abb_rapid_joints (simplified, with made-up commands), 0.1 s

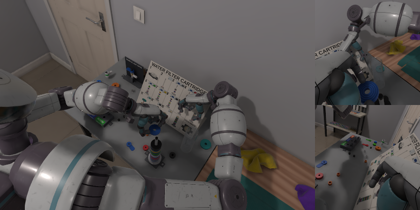R joints 49 58 -22 92 101 -91 -48, 602 -412 175, -26 9 -96, 34 94 0, 37, tips 22 18 143, 23 98 144, 9 54 92. L joints 72 6 -68 128 37 -93 66, 397 -284 280, -20 -27 -94, -80 60 0, 27, tips 25 -26 134, 25 -90 135, 9 -56 78. Torso joints 502. Base. Camera -24 -402 1063, 57 15 -81, 31 -95 4
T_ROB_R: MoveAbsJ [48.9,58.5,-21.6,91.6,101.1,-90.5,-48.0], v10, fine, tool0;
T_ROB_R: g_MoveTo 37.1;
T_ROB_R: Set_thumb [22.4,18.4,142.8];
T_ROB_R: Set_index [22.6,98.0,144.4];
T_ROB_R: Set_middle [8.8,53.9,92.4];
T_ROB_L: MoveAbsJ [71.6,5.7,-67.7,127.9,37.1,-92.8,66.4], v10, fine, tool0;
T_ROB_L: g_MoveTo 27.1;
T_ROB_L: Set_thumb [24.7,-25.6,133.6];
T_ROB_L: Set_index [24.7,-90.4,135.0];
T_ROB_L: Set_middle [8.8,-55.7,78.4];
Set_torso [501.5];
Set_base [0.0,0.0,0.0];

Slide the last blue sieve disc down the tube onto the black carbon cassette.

T_ROB_R: MoveAbsJ [48.9,58.4,-21.6,91.6,101.1,-90.5,-47.9], v10, fine, tool0;
T_ROB_R: g_MoveTo 37.3;
T_ROB_R: Set_thumb [22.6,18.3,142.8];
T_ROB_R: Set_index [22.4,97.5,144.3];
T_ROB_R: Set_middle [8.8,54.0,91.8];
T_ROB_L: MoveAbsJ [70.9,3.9,-69.1,127.2,36.9,-91.9,65.8], v300, fine, tool0;
T_ROB_L: g_MoveTo 11.7;
T_ROB_L: Set_thumb [25.0,-29.5,132.6];
T_ROB_L: Set_index [25.1,-85.6,133.9];
T_ROB_L: Set_middle [8.8,-55.8,78.3];
Set_base [0.0,0.1,0.0];
